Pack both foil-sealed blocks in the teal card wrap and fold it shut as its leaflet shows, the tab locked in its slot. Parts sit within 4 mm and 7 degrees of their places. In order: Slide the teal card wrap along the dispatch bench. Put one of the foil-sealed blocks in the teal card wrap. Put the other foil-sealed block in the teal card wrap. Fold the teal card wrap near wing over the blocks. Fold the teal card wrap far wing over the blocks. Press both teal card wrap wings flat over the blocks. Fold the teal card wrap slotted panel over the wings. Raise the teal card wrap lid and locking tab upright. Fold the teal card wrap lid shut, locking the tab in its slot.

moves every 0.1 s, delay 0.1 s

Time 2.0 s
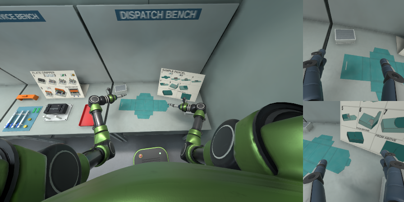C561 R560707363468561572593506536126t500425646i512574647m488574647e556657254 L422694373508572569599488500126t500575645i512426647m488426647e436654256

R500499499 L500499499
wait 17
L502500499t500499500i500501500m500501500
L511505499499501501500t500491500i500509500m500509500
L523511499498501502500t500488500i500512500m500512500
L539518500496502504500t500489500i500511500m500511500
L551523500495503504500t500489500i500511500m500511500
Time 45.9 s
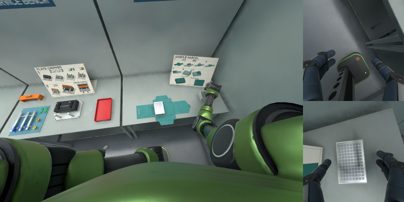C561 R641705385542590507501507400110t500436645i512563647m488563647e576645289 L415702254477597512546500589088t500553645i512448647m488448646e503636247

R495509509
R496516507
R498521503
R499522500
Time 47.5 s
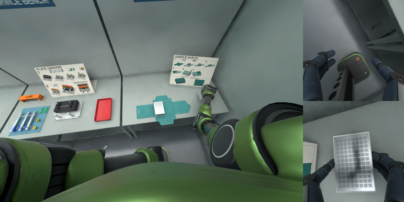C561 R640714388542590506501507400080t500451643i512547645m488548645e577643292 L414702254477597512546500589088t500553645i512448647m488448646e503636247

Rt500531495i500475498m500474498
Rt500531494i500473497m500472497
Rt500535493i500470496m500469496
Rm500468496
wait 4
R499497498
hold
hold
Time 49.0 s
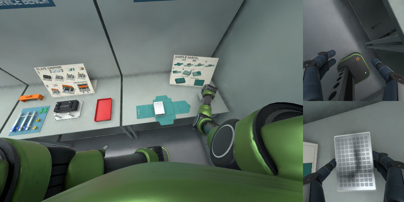C561 R639712387542590507501507400077t500454645i512548646m488549646e576644292 L414702254477597512546500589082t500550645i512451646m488451646e502636247

R486453494500493500500 Lt500486485i500514486m500514485
R474461489500487500500 Lt500492495i500504499m500503499
R462474485500482500500 Lt500489497i500508498m500507499
R454487482500478500500 Lt500496496i500503494m500503495
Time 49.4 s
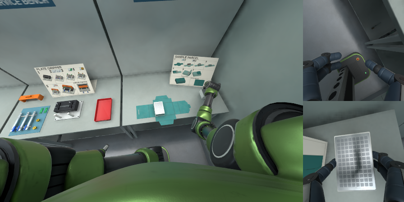C561 R635699386541590510510507401077t500454645i512548646m488548646e574647287 L414702254477597512546500589052t500534634i512465638m488465637e502636247

R451494482500476500500 Lt500499495i500502493m500502493
R450496482500475500500 Li500500495m500500495
R450497482500475500500 Lt500501499i500501499m500500499
R451497481500475500500
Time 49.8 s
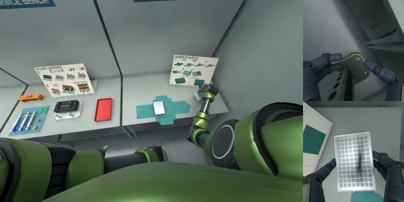C561 R620697381538590521535507407077t500454645i512548646m488548646e567652276 L415702254477597512546500589045t500531630i512469631m488469631e503636247

R451497481500475500500 Li500501500m500501500
R450497481500475501500
R450497481500475501500
R450498481500475501500
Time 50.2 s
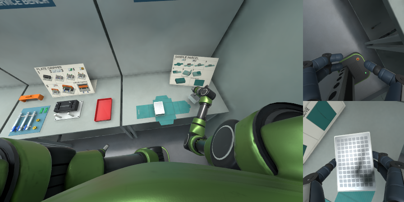C561 R604697375531590530559507420077t500454645i512548646m488548646e562655267 L415702254477597512546500589044t500531630i512470631m488470631e503636247

R451498481500475500500
R451498481500475500500
R451497482500475500500
R451497482500475501500
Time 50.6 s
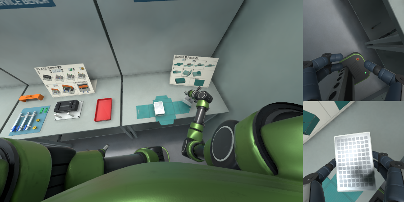C561 R586696369520590538581507442077t500454645i512548646m488548646e557656258 L415702254477597512546500589044t500531630i512470631m488470631e503636247

R451497482500475501500
R451497481500475501500
R451497481500475500500
R451497481500475500500
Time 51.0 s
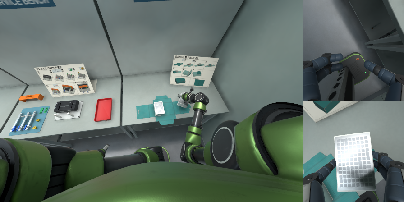C561 R571695363509590542594507466077t500454645i512548646m488548646e555657253 L415702254477597512546500589044t500531630i512470631m488470631e503636247

R451498481500475500500
R451497482500475501500
R452497482499475501500
R454498483499477500500
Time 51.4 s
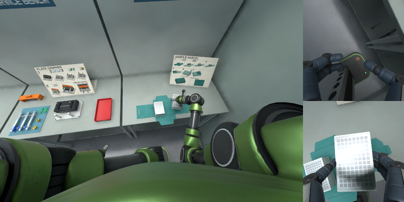C561 R557695359498590543599507490077t500454645i512548646m488548646e554657250 L415702254477597512546500589044t500531630i512470631m488470631e503636247

R458500485500479500500
R470507489500485500500
R483512493500491501500
R493511496
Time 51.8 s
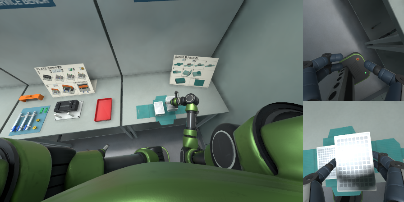C561 R544696354489590541599506511077t500454645i512548646m488548646e554657249 L415702254477597512546500589044t500531630i512470631m488470631e503636247

hold
hold
hold
hold
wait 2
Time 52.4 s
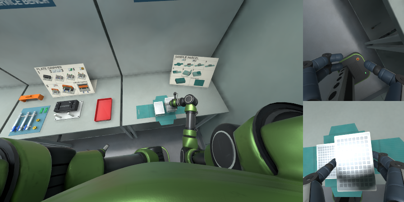C561 R543699354488590541599507513077t500454645i512548646m488548646e554657248 L415702254477597512546500589044t500531630i512470631m488470631e503636247

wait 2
R500507499
R501516500
R501524500500501500500
R501527500
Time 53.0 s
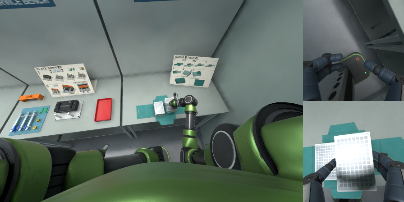C561 R543703354488590541599507513077t500454645i512548646m488548646e554657249 L415702254477597512546500589044t500531630i512470631m488470631e503636247

R500526499
R500524499
R499519499
R499514499t500526496i500477498m500476498
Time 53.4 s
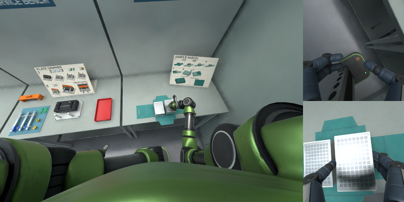C561 R544710354488591541599508512077t500454645i512548646m488548646e554657248 L415702254477597512546500589044t500531630i512470631m488470631e503636247

R499508499t500509499i500492500m500492500
Rt500499500i500501500m500501500
Rt500498501i500502500m500502500
Ri500502500m500502500
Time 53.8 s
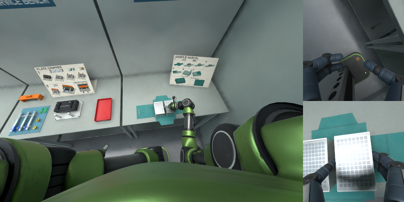C561 R543713354488590541599507512081t500451645i512550646m488550646e554657249 L415702254477597512546500589044t500531630i512470631m488470631e503636247

hold
Rt500498500i500503500m500503500
R501500499i500502500
R502500499t500497500i500501500m500500501
Ri500499500m500498500
Rm500498500
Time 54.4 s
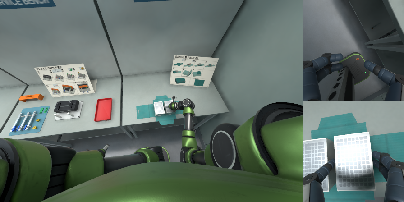C561 R544713354488590541599507512086t500449646i512552646m488553647e554657249 L415702254477597512546500589044t500531630i512470631m488470631e503636247

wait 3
Rt500500499
hold
R500500499
Rt500501500
hold
R500499499
Rt500501501
hold
R500492499 L492500500500501501500
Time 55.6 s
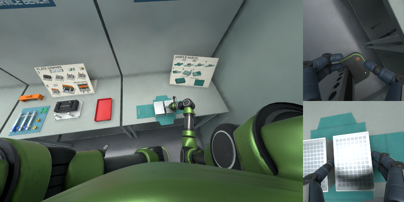C561 R544714354488590541599507512086t500448645i512551646m488551647e554657249 L415702254477597512546500589044t500531630i512470631m488470631e503636247

R500480499 L479499503500501503500
R499466500500501500500t500502500 L460498507499503506500
R499456502499503500500 L441497511498504510500
R497460507498508499500t500499500 L428497515498505512500
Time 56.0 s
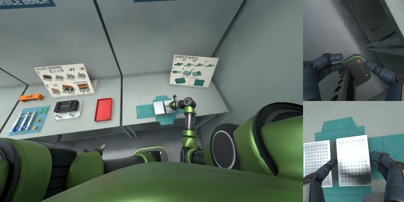C561 R544705355488591541599507511084t500450646i512551646m488551647e554657249 L405701256472595511548504587044t500531630i512470631m488470631e497641240

R495473515496514499500t500498500 L421497520498506513500
R494488522494519500500t500508496i500491498m500492498 L425496530499507513500
R494498526493522500500t500512493i500488494m500488494 L433495544500508512500
R494502527493524500500t500513488i500487490m500487490 L449495559501509511500
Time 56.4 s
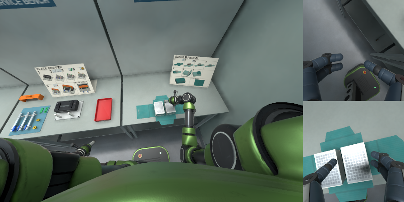C561 R543699360495593538600507497075t500454644i512546645m488547646e555657252 L383701263461592512553512584044t500531630i512470631m488470631e484648234

R494504527493524500500t500513487i500487486m500487486 L465495571502510509500
R495503527493524500500t500511491i500489490m500489490 L482495579503511508500
R495504526493524500500t500511495i500490494m500490494 L497494582504512506500
R495503526493524500500t500509499i500491499m500490499 L511495582505512505500
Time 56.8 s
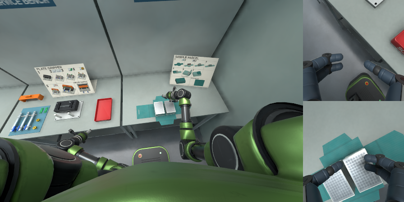C561 R542700368504595530595505470042t500470630i512529631m488530632e555656259 L371699285454587517560516578044t500531630i512470631m488470631e467654228

R494503526494524499500t500504498i500496499m500500499 L523496580506511503500
R494503527494524499500t500510495i500492497m500496497 L533497577507511502500
R495503527493524499500t500502499i500498499m500498499 L541497574507511501500
R495503527493524500500t500507497i500495498m500492498 L549497569506511500500
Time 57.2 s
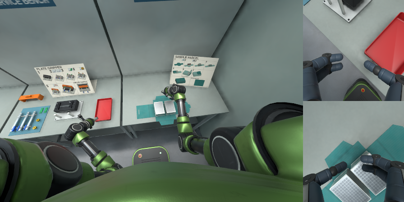C561 R540702376512597520584501445025t500480627i512521629m488524629e554655268 L378698311453584527568515571044t500531630i512470631m488470631e457655226

R495503527493524500500t500497503i500501502m500499502 L555498564506511499500
R495504527493524500500t500502500i500498500m500499500 L561498559506511498500
R495505527493524500500t500496503i500501502m500501502 L565499554507511498500
R496514523494521500500i500501501m500500501 L570499548506512497500
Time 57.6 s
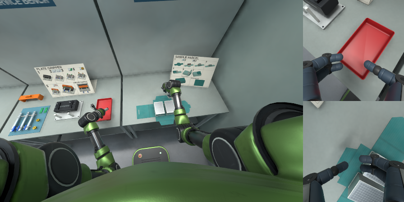C561 R539703385516598507566495425022t500481628i512520630m488521630e551651280 L395697332457582537576511564044t500531630i512470631m488470631e451656227

R497528516496515500500 L573500542506512497500
R498537508498509500500 L576499533505512496500
R499537503 L577500523505511495500
R500528500 L577501510504511495500
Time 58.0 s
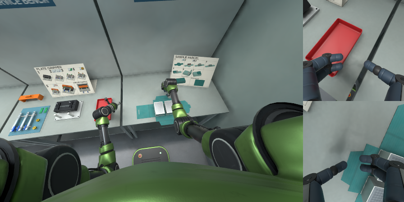C561 R538712390516599499553491415026t500478630i512521631m488521631e549647289 L418697347464581547584505554044t500531630i512470631m488470631e448656228

L576502499503511494500
L574502491503511494500
L573502487502510493500
L572502484502510493500
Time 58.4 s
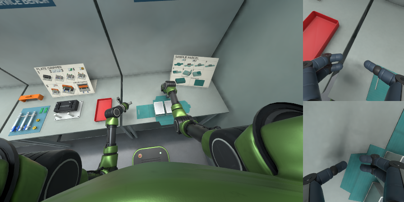C561 R537718390516599500552491415026t500478630i512521631m488521631e549647291 L445697348476581554590498544044t500531630i512470631m488470631e445656224

L572502484502510494500
L572502484502511494500
L572502484502511494500
L572502484501510493500
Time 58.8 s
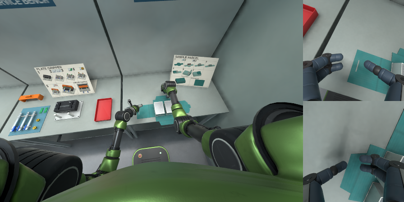C561 R537718390516599500552491415026t500478630i512521631m488521631e549647291 L465698344485581557593492535044t500531630i512470631m488470631e443655221

L572502484501510493500
L571502484501510494500
L571502484502511494500
L571502484502511494500
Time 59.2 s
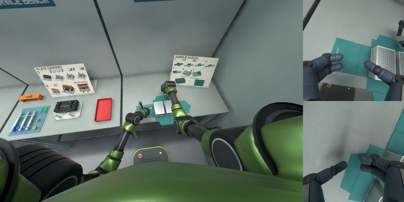C561 R537718390516599500552491415026t500478630i512521631m488521631e549647291 L489699340497581559596486524044t500531630i512470631m488470631e440656223

L571502484502510494500
L571502484501510494500
L571502484501510494500
L571503485501510493500
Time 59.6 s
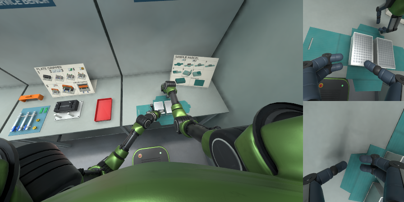C561 R537718390516599500552491415026t500478630i512521631m488521631e549647291 L512699336508579561597480514044t500531630i512470631m488470631e440656228

L570505485501510493500
L560514487501509494500
L543527491501507496500
L524536494
